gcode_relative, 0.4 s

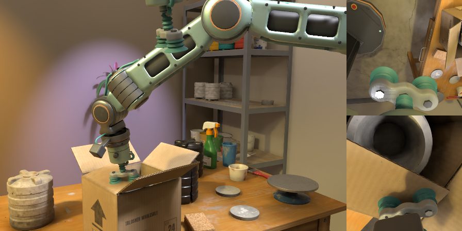R 669 -238 194, -11 -16 -98, -97 -20 14, 0. L 468 29 506, -5 -27 -96, 57 -80 19, 40. Camera 325 493 478, 28 -95 -14, -96 -29 0

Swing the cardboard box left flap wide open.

T1 G91 G1 X2.2 Y4.4 Z13.1 A-11.9 B7.3 C-0.9 S0.0
T2 G91 G1 X0.0 Y-0.2 Z0.0
